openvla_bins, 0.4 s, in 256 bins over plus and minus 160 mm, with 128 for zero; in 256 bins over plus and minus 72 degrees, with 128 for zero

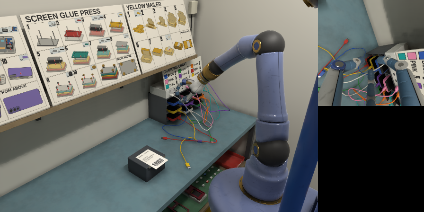R 112 -44 1310, -58 52 62, 9 -72 69, 34, tips 0 -25 146, 22 13 147, -22 13 147. Base. Camera 759, 0 -89 -45

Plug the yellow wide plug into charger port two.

128 128 128 128 128 128 61 128 128 128 128 128 128 128 128 128 128 164 128
